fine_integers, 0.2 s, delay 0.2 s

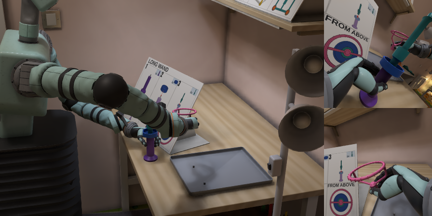R 566 -193 896, 1 82 -57, 100 2 5, 10, tips 14 28 104, 18 52 105, 3 50 105. L 457 -118 803, 0 -98 -17, -100 1 0, 22, tips 13 -21 104, 18 -55 105, 5 -56 105. Base. Camera 155 -1522 1555, 22 89 -39, 97 -24 0
56559,-19269,89640,-16103,-16941,-8979,999,1385,2815,10386,1757,5160,10487,272,4988,10512,45722,-11782,80260,13302,-13413,11211,2196,1287,-2071,10416,1803,-5478,10496,479,-5575,10489,0,0,0

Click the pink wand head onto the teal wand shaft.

51617,-15433,97350,-15506,-17418,-8528,0,1918,6878,7634,1588,2393,8923,409,3361,9611,45723,-11767,80021,13353,-13405,11179,719,1900,-6383,8009,1670,-2366,8735,433,-3866,9676,0,-3,3
